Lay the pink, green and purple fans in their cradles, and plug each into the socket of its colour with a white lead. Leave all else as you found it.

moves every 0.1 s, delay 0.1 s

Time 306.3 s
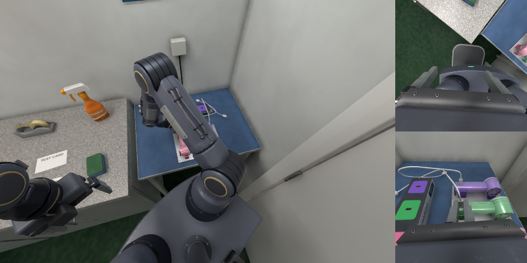C558 R494667363584552518526492404010e470565334 L427610259500600500569500572110e429535183 E455558

R501500499506501503500
R501500499506499503500
R501500499506498502500
R501501499505498502500
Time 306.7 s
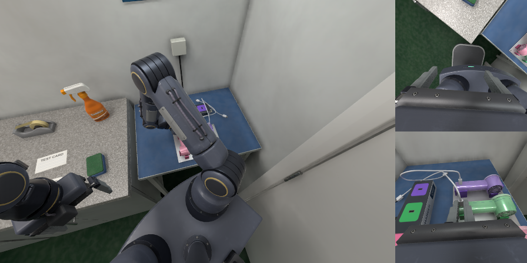C558 R495667363582553522526500403010e470564332 L428610259500600500569500572110e430535183 E455558

R501501499502500504500
R501502500500502505500
R500502500499501498500e500506505
R499503499499499492500
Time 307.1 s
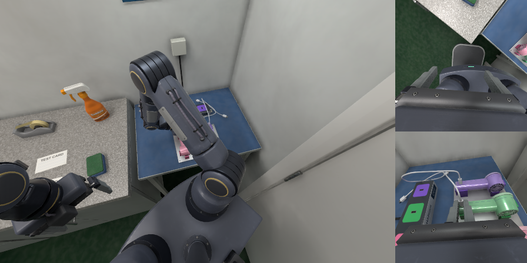C558 R495667362580555523525504403010e471562332 L428610259500600500569500572110e430535183 E455558

R500503499499499495500
R501503499499500503500
hold
hold
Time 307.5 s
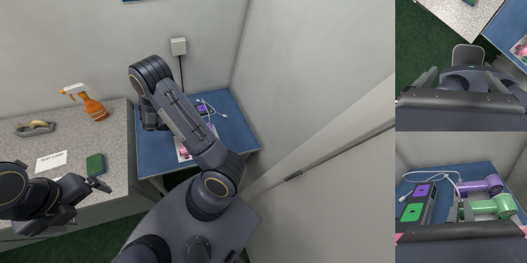C558 R495667362583550523526501403010e469565332 L428610259500600500569500572110e430535183 E455558

hold
R501504499500500503500
R502505499501500503500
R501506499500500501500
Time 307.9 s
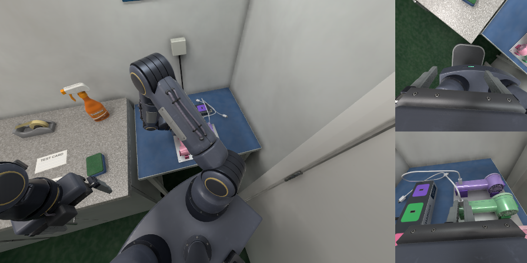C558 R495667362582552523526503403010e470564332 L428610259500600500569500572110e430535183 E455558

R500507500499500498500
R500508499
R501508499500500503500
R501508500499500506500
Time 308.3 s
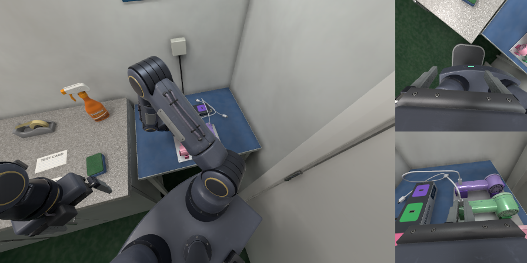C558 R495668362584549524526502403011e468566333 L428610259500600500569500572110e430535183 E455558

R501508500497500506500
R501507500498500504500
R501506500499500501500
hold
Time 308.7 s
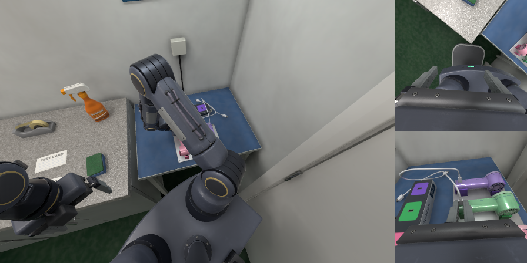C558 R495669362582552523526502403011e469565333 L427610259500600500569500572110e430535183 E455558

hold
R501502500500500502500
R501499499500500502511
hold
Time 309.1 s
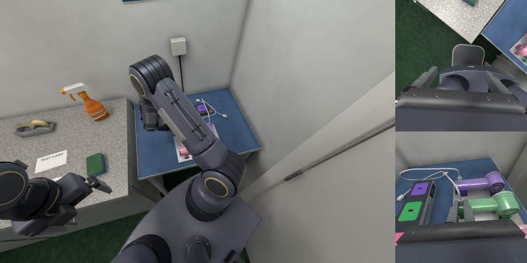C558 R495669362582552523526502403011e469566333 L427610259500600500569500572110e430535183 E455558

hold
hold
hold
hold
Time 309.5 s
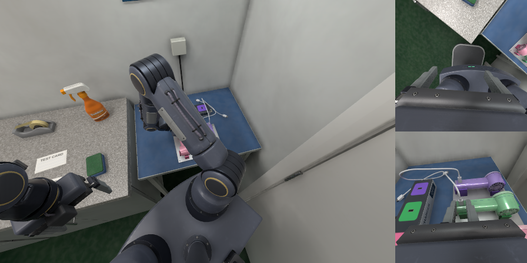C558 R495669362582553523526502403022e469565332 L428610259500600500569500572110e430535183 E455558

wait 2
R493491498
R486480496500500501514
R482467498502501504500
R485459504504503507500
